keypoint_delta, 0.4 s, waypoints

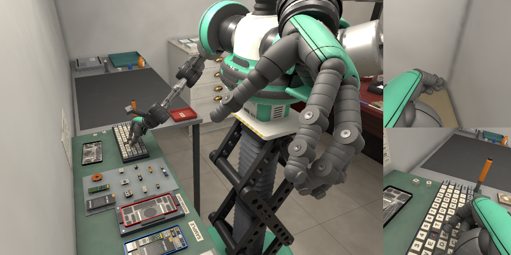R -258 578 928, -45 89 -8, -34 -9 94, 19, tips 15 22 124, 15 68 125, 6 44 73, -10 40 66, -22 39 59. L 53 126 205, -65 68 -34, -42 5 91, 96, tips 15 12 123, 21 -106 124, 4 -106 125, -13 -107 122, -28 -104 102. Base. Camera 626, -1 49 87, 100 2 0

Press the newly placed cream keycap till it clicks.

R500493498517493457514509465t500498500i500503500m500500501r500500500l500500500 L500500500 B500500500
